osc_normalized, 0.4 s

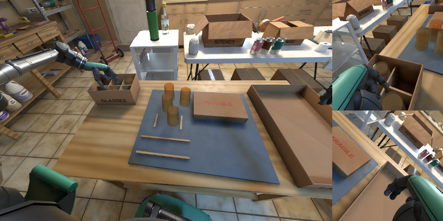R 502 -326 205, 0 0 -100, 93 37 0, 60, tips 15 9 124, 23 84 125, 7 85 125, -10 40 66, -21 39 60. L 526 489 110, -19 -37 -91, -89 46 1, 33, tips 15 -13 125, 15 -80 125, 6 -43 74, -10 -40 65, -21 -39 59. Base. Head 20 40. Camera 151 29 474, 60 26 -75, 34 -94 -6

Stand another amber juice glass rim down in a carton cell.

[0.000, 0.000, 0.000, 0.000, 0.000, 0.000, -0.25, 0.000, 0.000, 0.000, 0.000, 0.000, 0.000, 0.000, 0.000, 0.000, 0.000, 0.000, 0.000, 0.000, 0.000, 0.000, 0.131, -0.416, 0.143, 0.229, -0.138, -0.019, 0.18, 0.000, 0.000, 0.000, 0.000, 0.000, 0.000, 0.000, 0.000, 0.000, 0.000, 0.000, 0.000, 0.000, 0.000, 0.000, 0.000, 0.000, 0.000, 0.000, 0.000]
